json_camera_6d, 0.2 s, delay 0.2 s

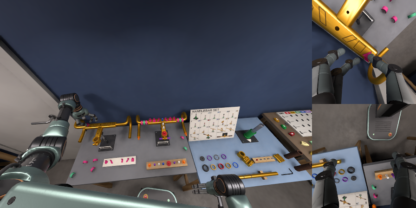R 285 479 578, -2 69 72, -100 -5 2, 126, tips 0 -75 146, 12 74 147, -12 74 147. L -509 144 781, 2 73 68, -73 47 -49, 34, tips 0 17 145, 12 -52 147, -12 -16 146. Base. Head 6 47. Camera 1693, 0 -68 -73
{"right": {"position": [0.285, 0.479, 0.578], "rotation": [-0.045, 0.722, -0.691, -0.999, -0.048, 0.015], "gripper": 0.126, "thumb": [0.000, -0.075, 0.146], "index": [0.012, 0.074, 0.147], "middle": [-0.012, 0.074, 0.147]}, "left": {"position": [-0.509, 0.144, 0.781], "rotation": [0.685, 0.487, -0.542, -0.728, 0.475, -0.494], "gripper": 0.034, "thumb": [0.000, 0.017, 0.145], "index": [0.012, -0.052, 0.147], "middle": [-0.012, -0.016, 0.146]}, "base": [0.000, 0.000, 0.000], "head": [0.108, 0.822]}

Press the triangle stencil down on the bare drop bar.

{"right": {"position": [0.285, 0.479, 0.578], "rotation": [-0.045, 0.721, -0.691, -0.999, -0.049, 0.015], "gripper": 0.126, "thumb": [0.000, -0.075, 0.146], "index": [0.012, 0.074, 0.147], "middle": [-0.012, 0.074, 0.147]}, "left": {"position": [-0.506, 0.148, 0.788], "rotation": [0.685, 0.487, -0.542, -0.728, 0.475, -0.494], "gripper": 0.034, "thumb": [0.000, 0.017, 0.145], "index": [0.012, -0.053, 0.147], "middle": [-0.012, -0.016, 0.146]}, "base": [0.000, 0.000, 0.000], "head": [0.107, 0.822]}
